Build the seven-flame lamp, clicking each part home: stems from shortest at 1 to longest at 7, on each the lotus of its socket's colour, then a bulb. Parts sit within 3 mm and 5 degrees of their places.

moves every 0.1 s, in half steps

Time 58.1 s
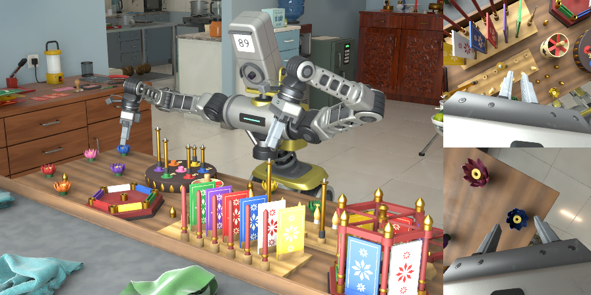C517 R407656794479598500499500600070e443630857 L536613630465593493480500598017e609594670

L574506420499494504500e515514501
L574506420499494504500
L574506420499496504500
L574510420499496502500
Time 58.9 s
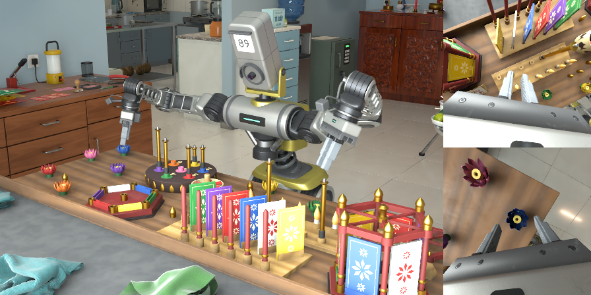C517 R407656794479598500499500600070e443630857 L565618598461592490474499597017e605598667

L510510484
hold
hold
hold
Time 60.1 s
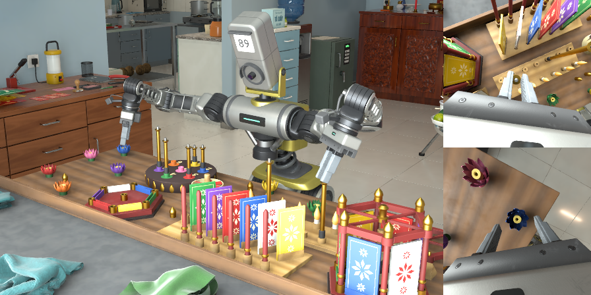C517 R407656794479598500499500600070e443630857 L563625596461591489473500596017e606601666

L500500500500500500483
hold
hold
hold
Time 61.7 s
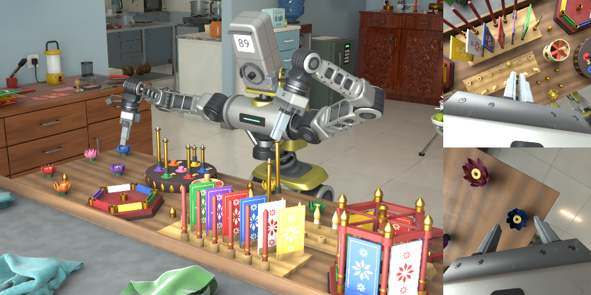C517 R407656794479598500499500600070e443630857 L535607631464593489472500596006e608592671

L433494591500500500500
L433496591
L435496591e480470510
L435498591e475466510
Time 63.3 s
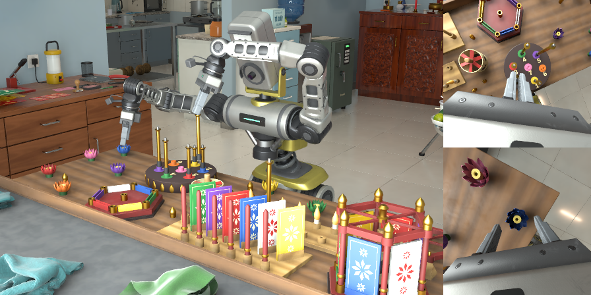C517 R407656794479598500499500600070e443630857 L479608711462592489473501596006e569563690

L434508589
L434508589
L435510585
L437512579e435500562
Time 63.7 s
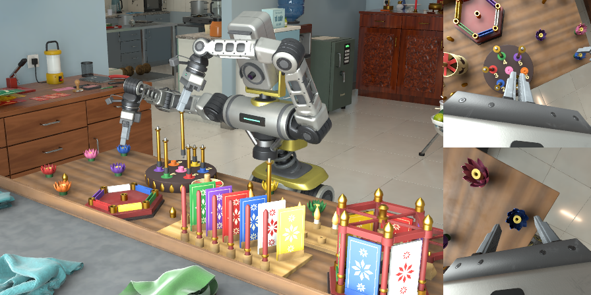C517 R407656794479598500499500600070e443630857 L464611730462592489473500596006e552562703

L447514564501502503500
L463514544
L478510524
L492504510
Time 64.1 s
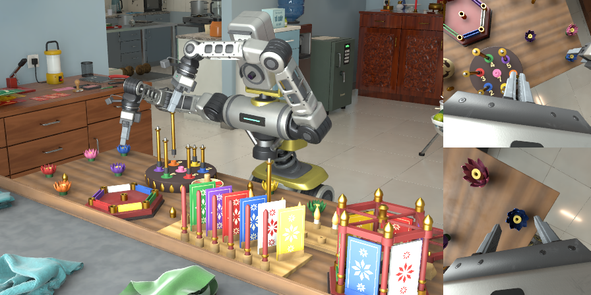C517 R407656794479598500499500600070e443630857 L457613738461591490474500596006e543563711

hold
hold
hold
hold
L501508498
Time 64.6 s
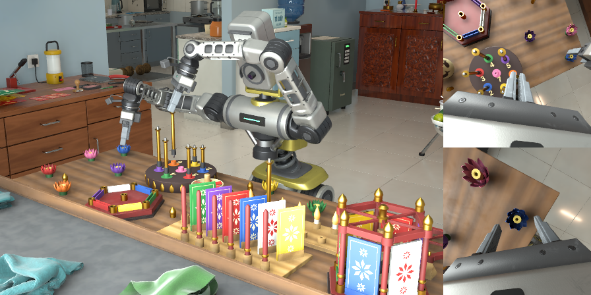C517 R407656794479598500499500600070e443630857 L457613738461591490474500597006e543563711

L499518497
L499522497
L500520500
hold
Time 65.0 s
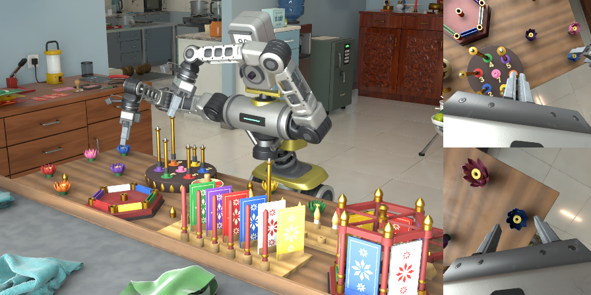C517 R407656794479598500499500600070e443630857 L457617738461591490474500596006e543563710

hold
hold
L500514500
L500528500
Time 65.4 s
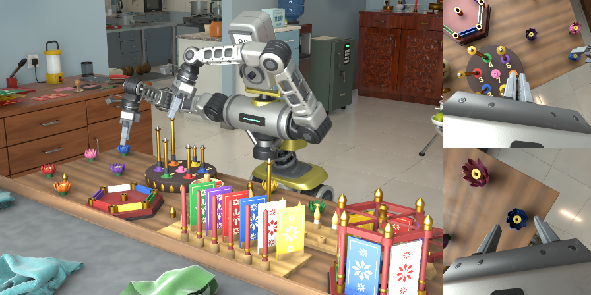C517 R407656794479598500499500600070e443630857 L457619738460591490474500596006e543563710

L500532500
L502540501499500497500
L500542500
hold
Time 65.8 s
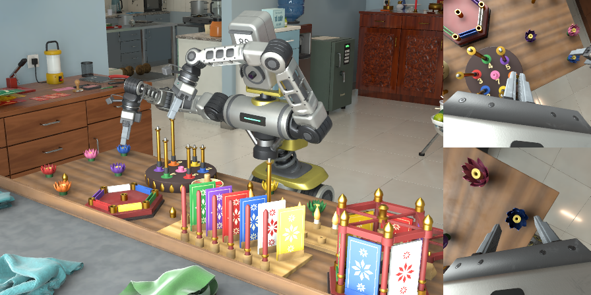C517 R408656795479598500499500600070e443629857 L457619738458590489473499596006e543563710

hold
L503520499
L503504499
L501500498
L501500498499500497511
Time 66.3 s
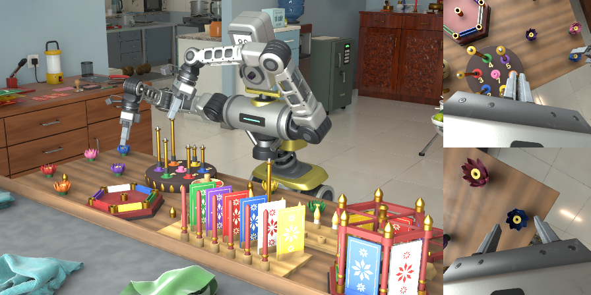C517 R407656794479598500499500600070e443630857 L457619738460591489474500596006e543564710

hold
L500500500501500498500
hold
L502498501
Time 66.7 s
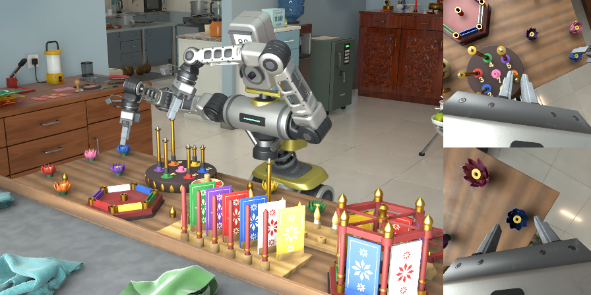C517 R407656794479598500499500600070e443630857 L457619738461591489474500596017e542564710

L504486501
L507470498
L518466485
L529468466
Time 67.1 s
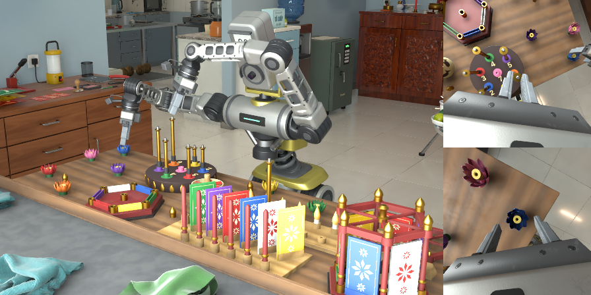C517 R407656794479598500499500600070e443630857 L458615737461591489474500596017e545563709

L545474440501500498500
L556478420501500496500e561496448
L561484409502500494500e567502444
L561488409
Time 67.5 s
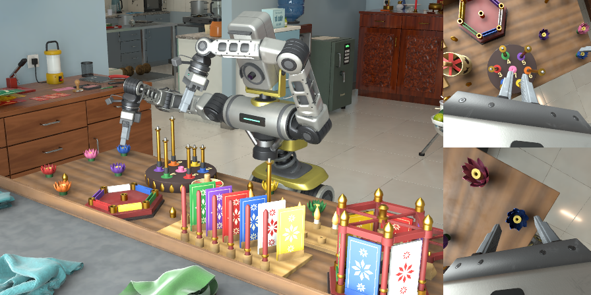C517 R407656794479598500499500600070e443630857 L470609721463592490474500596017e557562698

L561494407500500494500
L561496407500500494500
L559496407500500494500
L559496407502500494500e559522460
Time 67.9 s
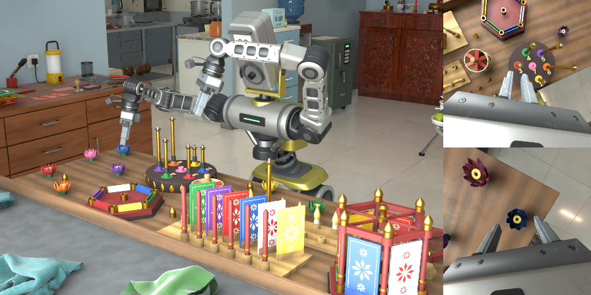C517 R407656794479598500499500600070e443630857 L483608701466594491474500597017e571566686

L559498407502500494500
L559498409500498494500
L559500409500498494500
L559500407500500494500
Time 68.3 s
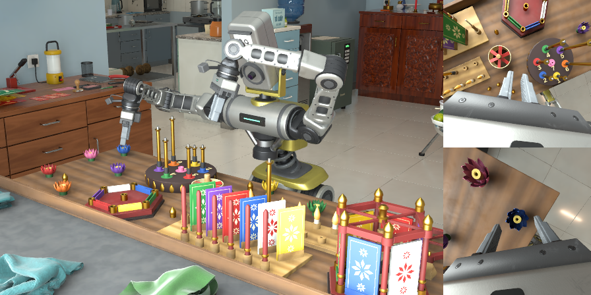C517 R407656794479598500499500600070e443630857 L496607681470595492473500596017e582572679

L559502407502500494500
L559502407502500494500e538526482
L559504407500500494500e535524487
L559504407e528524487
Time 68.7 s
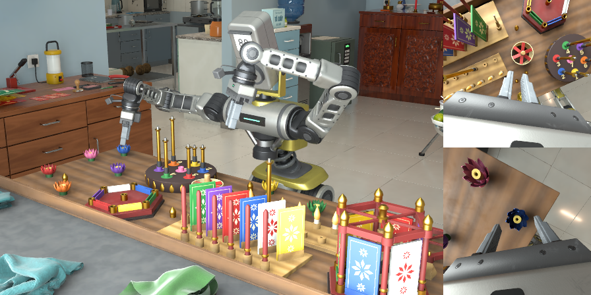C517 R407656794479598500499500600070e443630857 L509608660474596493474500597017e591579674

L557506408499500496500
L557506408500500494500
L557510406502498494500
L557512408501498496500
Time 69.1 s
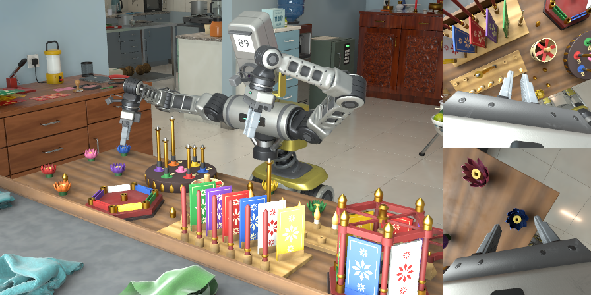C517 R407656794479598500499500600070e443630857 L521609640477597494474500596017e595584671

L555514413499500496500
L548516422499500496500e496510492
L532518441
L519518464
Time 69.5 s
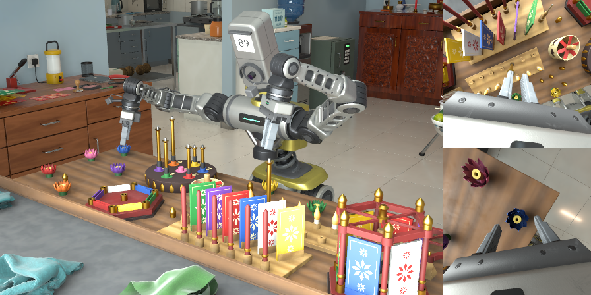C517 R407656794479598500499500600070e443630857 L531613624479598495474500596017e594587669

L508512484
L502504494
hold
hold
hold
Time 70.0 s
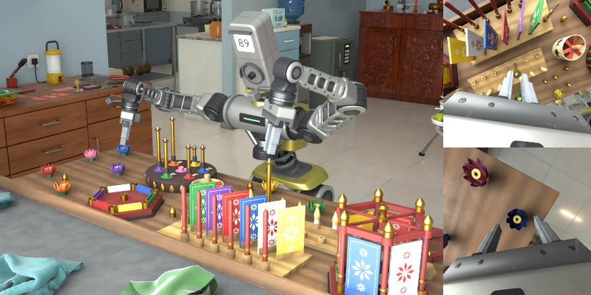C517 R407656794479598500499500600070e443630857 L532614622480598494473500596017e595588668

L498516499
L494530498
L495530496
L496520499
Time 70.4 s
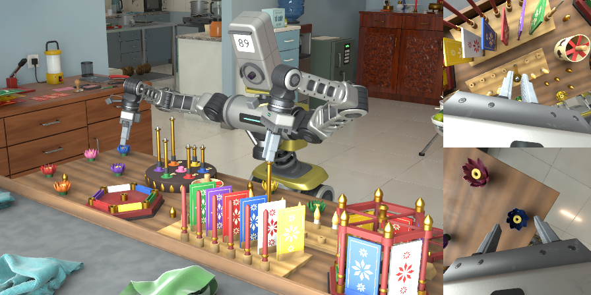C517 R407656794479598500499500600070e443630857 L532619621480598494473500596017e595590667

hold
L500504500
hold
L500500500501500498482
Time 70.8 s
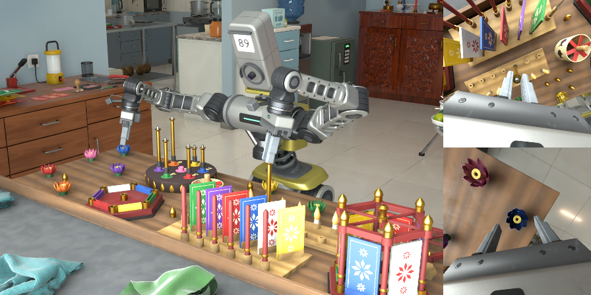C517 R407656794479598500499500600070e443630857 L532620621480598494473500596017e596591667

hold
hold
hold
L500486500
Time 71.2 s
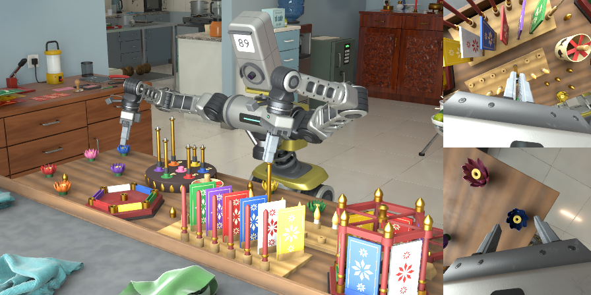C517 R407656794479598500499500600070e443630857 L532620621480598494473500596006e595590667

L500462500
L492442510499504502500
L479436529499510502500
L467438550499514502500
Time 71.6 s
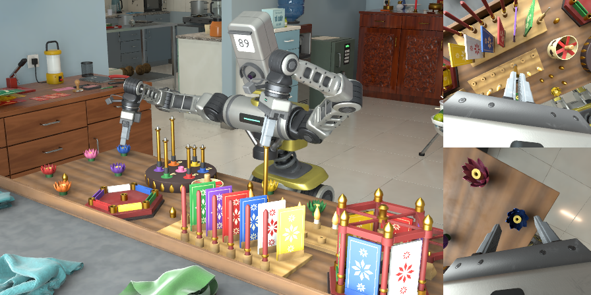C517 R407656794479598500499500600070e443630857 L529608625479598495478500598006e591586669

L458446570500518500500e482466521
L452454585500522500500
L451460593500524500500
L451468595500526500500
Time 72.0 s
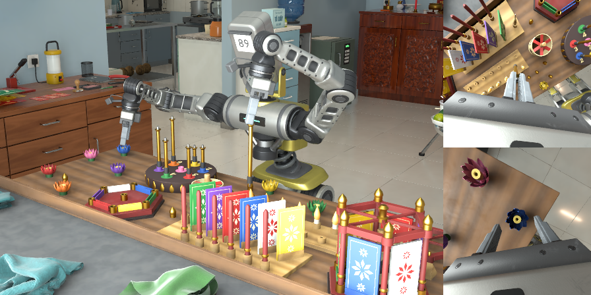C517 R407656794479598500499500600070e443630857 L519599643479598498494500600006e588580672

L450472597500528500500
L449478599501528498500
L449482599501528498500e470474519
L450486597501530498500e467474522
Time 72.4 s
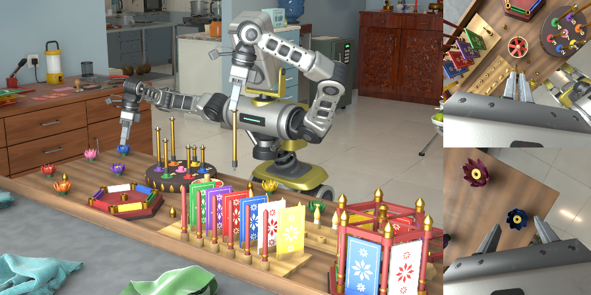C517 R407656794479598500499500600070e443630857 L508594665480598503515501599006e582575676

L450488597501530498500
L447492598501530498500
L446496597499530497500
L444502595499530497500
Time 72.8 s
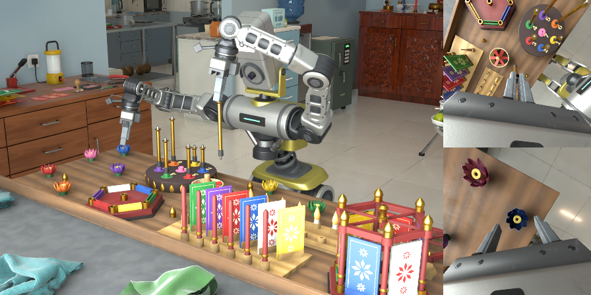C517 R407656794479598500499500600070e443630857 L497593686483598506537501593006e572571681

L443506594501530498500e445484529
L441510593502528501500
L439514591501526503500
L436522588502524501500
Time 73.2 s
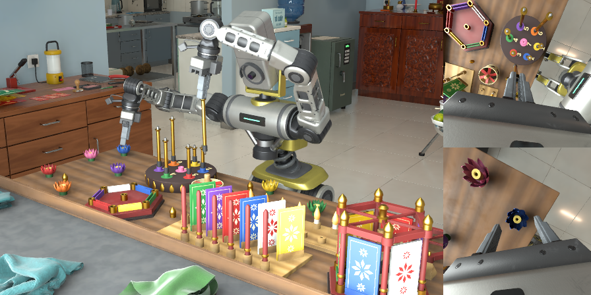C517 R407656794479598500499500600070e443630857 L484595706485598510556500583006e560568687

L432528582502524501500
L433536574501522503500
L434546559501518503500e443512528
L445546542501514503500
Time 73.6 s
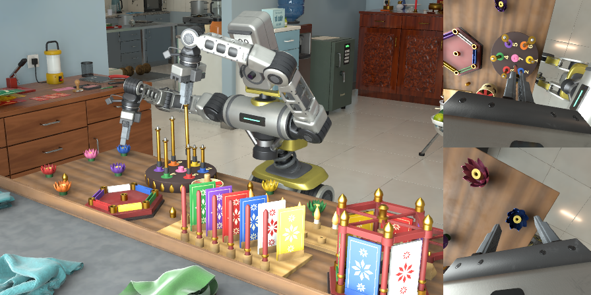C517 R407656794479598500499500600070e443630857 L470604721486598513568500574006e545570694

L462540522501510503500
L480528508501506503500
hold
L498502499
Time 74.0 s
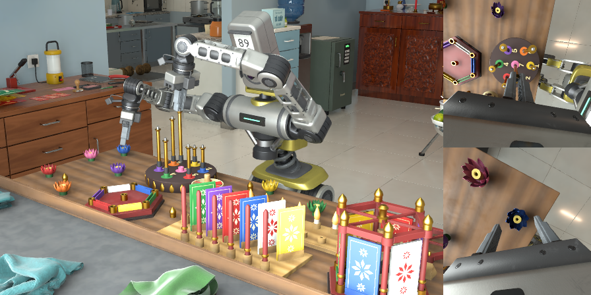C517 R407656794479598500499500600070e443630857 L466609723485598514570500571006e541572694

hold
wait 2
L500508500
L498518499
L499522497
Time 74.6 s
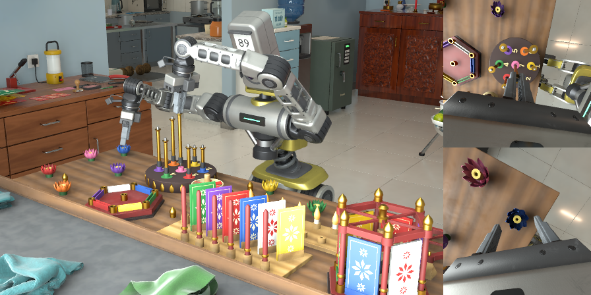C517 R407656794479598500499500600070e443630857 L465611722485598514570500571006e541573694

L501522498
L500526500
L500530500
L500530500
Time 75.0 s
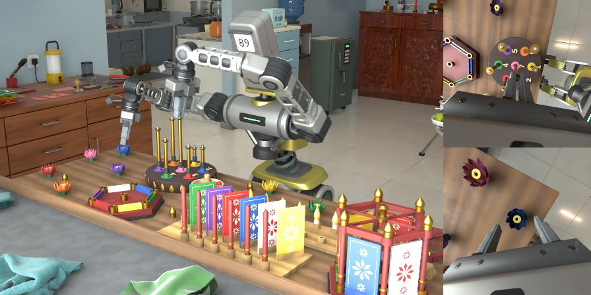C517 R407656795479598500499500600070e443629857 L466615723484598515570501571006e541574692

L499538497
L499542497
hold
hold
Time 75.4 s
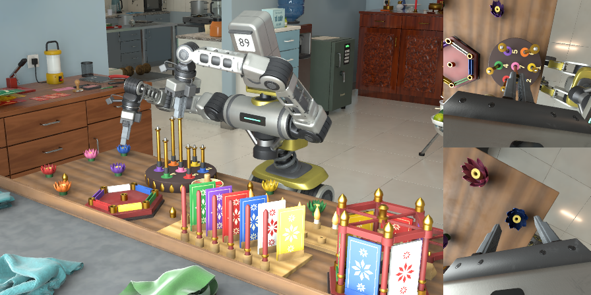C517 R408656795479598500499500600070e443629857 L466615723483597515570501571006e542574691

L497522497
L497504497
L499500497
L499500497500500500511
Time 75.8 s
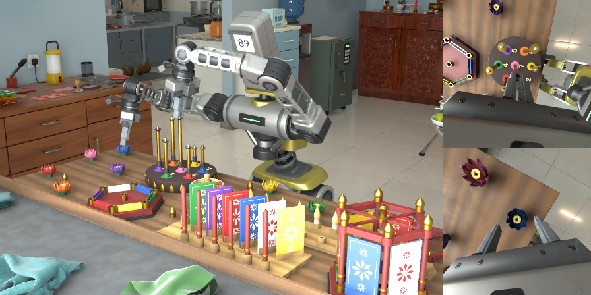C517 R407656794479598500499500600070e443630857 L466615723485598515570500571006e541574692

L499500497500500500500
hold
hold
L500498500
L501484498
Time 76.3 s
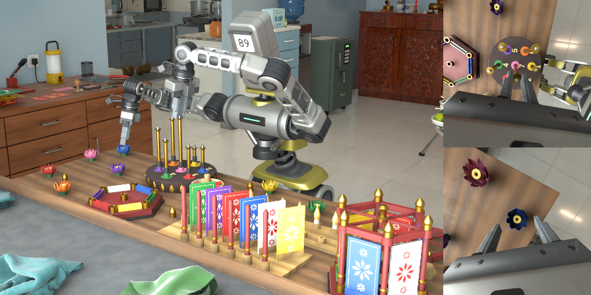C517 R407656794479598500499500600070e443630857 L465614722485598515570500571017e541574692

L503472497
L517474493500502500500
L533484486500506500500
L556502474500508500500e555494467
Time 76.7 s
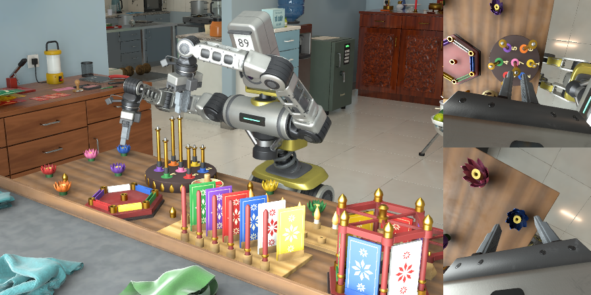C517 R407656794479598500499500600070e443630857 L469610721485598515572500570017e544573691

L574522465500512500540e573500452
L584536462500514500540
L586542461500516500532
L586544463500518500500
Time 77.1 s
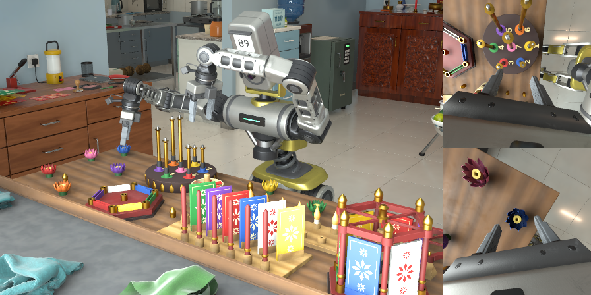C517 R407656794479598500499500600070e443630857 L486616713486598516578501562069e560575679

L583546464501518498500
L583550464499518497500e576534460
L583552464499518497500e578536467
L583552464500518500500e579542469
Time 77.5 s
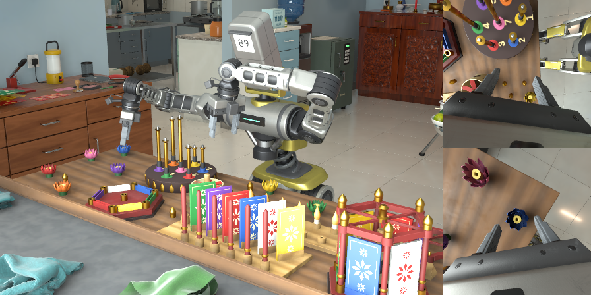C517 R407656794479598500499500600070e443630857 L504627705489598518586501551070e577583670

L581554465501520498500e578548473
L581556465501520498500
L578558467499518497500
L578558467498516499500
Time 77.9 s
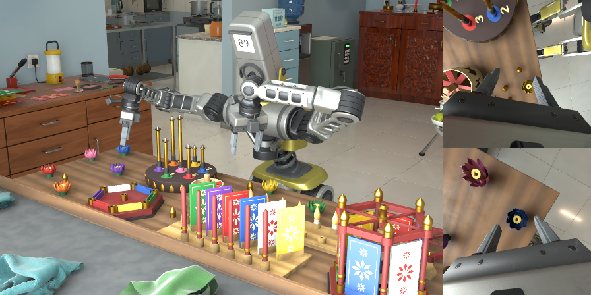C517 R407656794479598500499500600070e443630857 L522639697492598519592500538070e594595665

L575560468500516500500
L570560470500514500500
L560556475501510498500
L540546485499508497500
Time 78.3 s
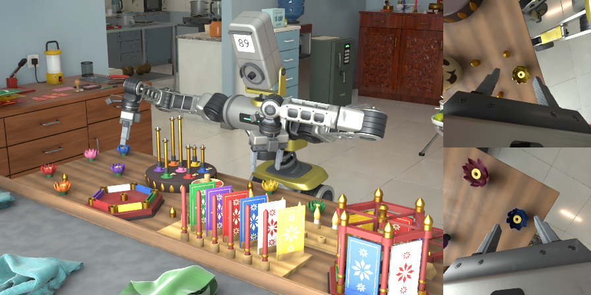C517 R407656794479598500499500600070e443630857 L537651691493598520596500529070e610608665

L522534491
L508518496500502500500
L503504499
hold
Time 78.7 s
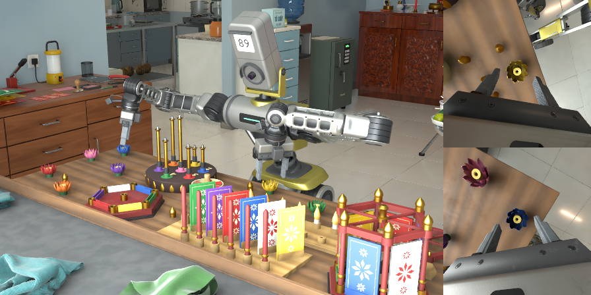C517 R407656794479598500499500600070e443630857 L540656690494598521596500526070e613611666

hold
hold
L499518504
L497536508e498502499
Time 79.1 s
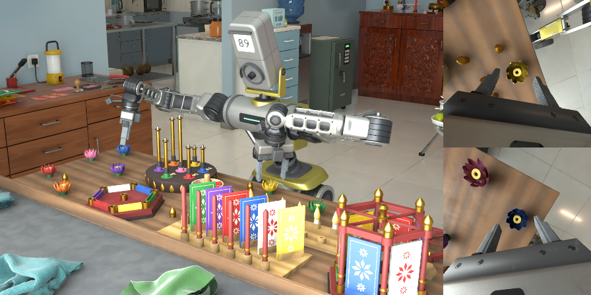C517 R407656794479598500499500600070e443630857 L540659691494598520596500526070e613612666

L499540508
L498532506
L501522504
L499510504
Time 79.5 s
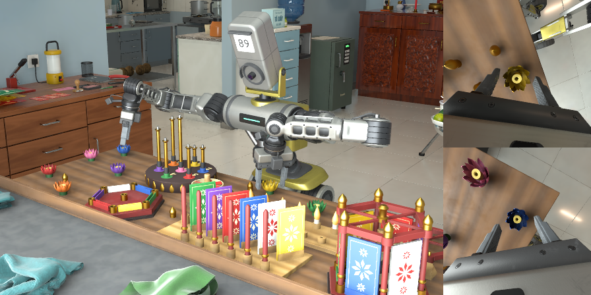C517 R407656794479598500499500600070e443630857 L539665692494598520596500527070e613613666

hold
hold
L501500498498500499460
L501500498498500499460
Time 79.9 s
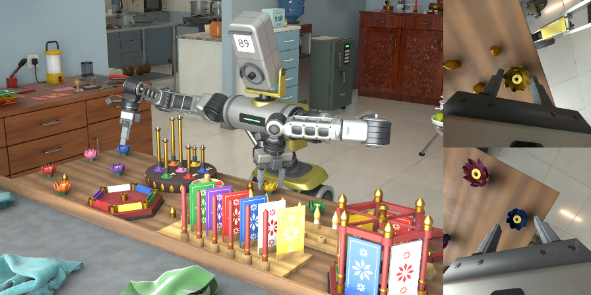C517 R407656794479598500499500600070e443630857 L539665692495598520596500527052e613613666

L500500500500500500460
L500500500500500500490
L500498500500500500490
L500486500500500500490
L497472501
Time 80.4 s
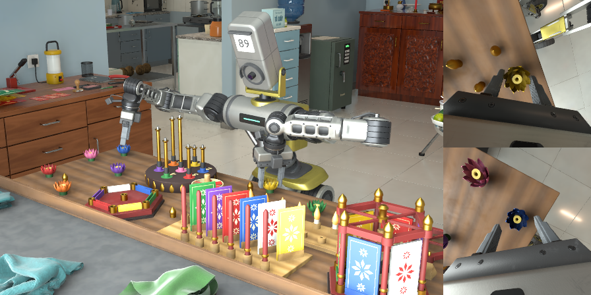C517 R407656794479598500499500600070e443630857 L539663692495598520596500527052e613612666

L490456509500494500500
L477446517500486500500
L457438531500476500500
L438436543502468501500e434432495
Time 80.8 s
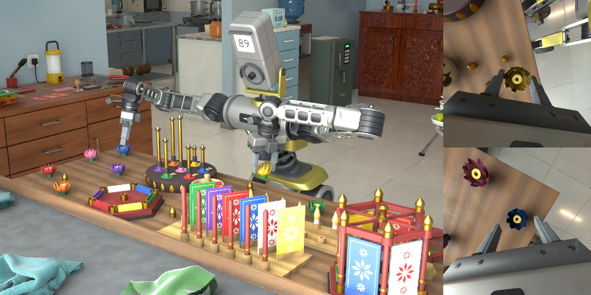C517 R407656794479598500499500600070e443630857 L532651697492598519592500539052e607606665

L428442553502464501500e423426500
L425450554502462501500e421428507
L425458554500462500500
L426462552499462502500
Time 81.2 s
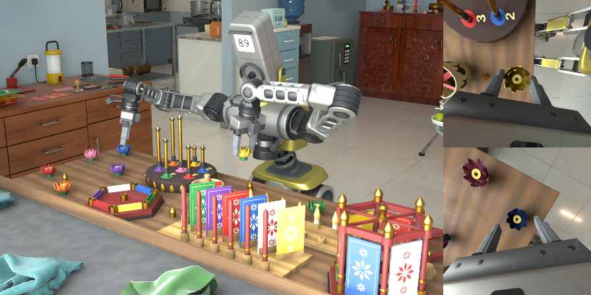C517 R407656794479598500499500600070e443630857 L516640708488598516578500563052e590590666

L426468552501462503500
L426472552502462501500e425444537
L424474551500462500500
L423478555499462502500
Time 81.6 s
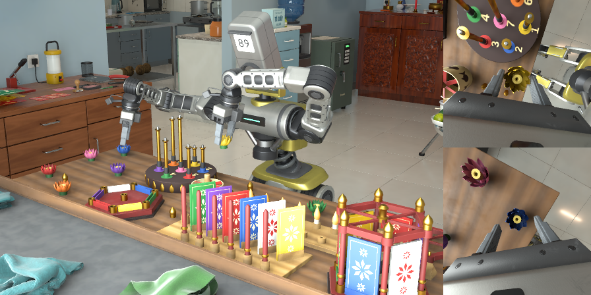C517 R407656794479598500499500600070e443630857 L500634720484598511557500582052e572578674

L419482558501462503500
L417486559502462501500
L418494557500466500500e422468569
L425502554499472502500e431478568
